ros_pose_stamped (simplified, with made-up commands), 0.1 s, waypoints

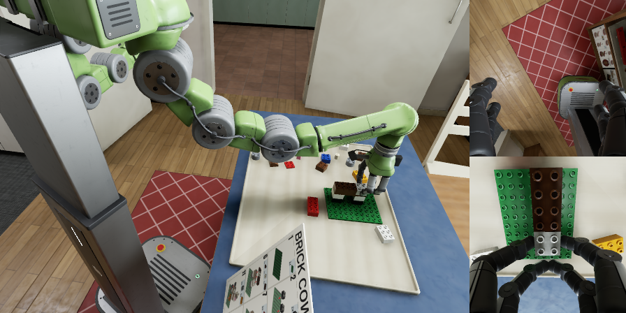R 439 -630 937, 0 0 -100, 87 50 0, 27, tips 19 -21 145, 18 22 146, -18 6 145, -18 -5 145. L 490 359 996, 0 0 -100, 0 -100 0, 126, tips 18 74 147, 18 -74 147, -18 -74 147, -18 74 147. Base. Camera -299 -654 1580, 62 44 -65, 59 -81 1
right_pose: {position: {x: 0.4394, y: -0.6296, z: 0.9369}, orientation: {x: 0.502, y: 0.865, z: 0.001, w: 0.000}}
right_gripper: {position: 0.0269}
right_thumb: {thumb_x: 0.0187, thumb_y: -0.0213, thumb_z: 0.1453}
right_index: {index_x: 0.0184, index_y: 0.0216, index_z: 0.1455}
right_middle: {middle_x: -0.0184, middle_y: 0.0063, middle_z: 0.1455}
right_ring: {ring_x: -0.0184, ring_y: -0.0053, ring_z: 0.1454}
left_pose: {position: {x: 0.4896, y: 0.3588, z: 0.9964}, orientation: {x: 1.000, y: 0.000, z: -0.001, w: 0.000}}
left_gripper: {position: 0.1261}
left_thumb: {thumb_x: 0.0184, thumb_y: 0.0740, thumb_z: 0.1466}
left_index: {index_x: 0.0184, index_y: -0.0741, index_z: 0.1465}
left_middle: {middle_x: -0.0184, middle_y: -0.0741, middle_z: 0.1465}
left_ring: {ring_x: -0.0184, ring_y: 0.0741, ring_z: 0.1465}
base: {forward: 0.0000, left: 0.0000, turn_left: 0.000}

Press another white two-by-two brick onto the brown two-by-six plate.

right_pose: {position: {x: 0.4394, y: -0.6296, z: 0.9369}, orientation: {x: 0.503, y: 0.864, z: 0.000, w: 0.001}}
right_gripper: {position: 0.0308}
right_thumb: {thumb_x: 0.0187, thumb_y: -0.0232, thumb_z: 0.1455}
right_index: {index_x: 0.0184, index_y: 0.0246, index_z: 0.1460}
right_middle: {middle_x: -0.0184, middle_y: 0.0091, middle_z: 0.1450}
right_ring: {ring_x: -0.0184, ring_y: -0.0075, ring_z: 0.1447}
left_pose: {position: {x: 0.4905, y: 0.3578, z: 0.9970}, orientation: {x: 1.000, y: 0.000, z: 0.000, w: 0.000}}
base: {forward: 0.0005, left: 0.0000, turn_left: 0.001}
